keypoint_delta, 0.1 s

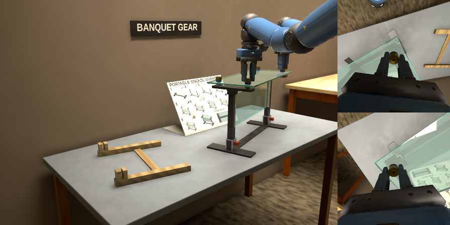R 613 191 1653, 0 100 0, -86 0 -50, 27. L 329 191 1268, 0 100 0, -97 0 -23, 26. Base. Camera 532, -1 25 97, 100 2 0

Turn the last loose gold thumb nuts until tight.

R500500501500501479499501519 L500500500507501517492501484 B500500500
